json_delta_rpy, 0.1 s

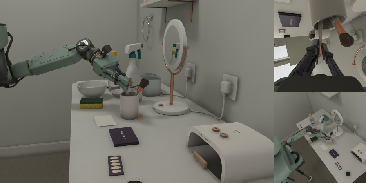R 641 96 144, 52 -74 -42, 85 49 19, 8. Camera 469 -716 329, 25 94 -25, 97 -25 1

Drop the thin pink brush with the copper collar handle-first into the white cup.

{"arm": {"position": {"x": 0.0, "y": 0.1, "z": 0.3}, "grip": 0.00}}
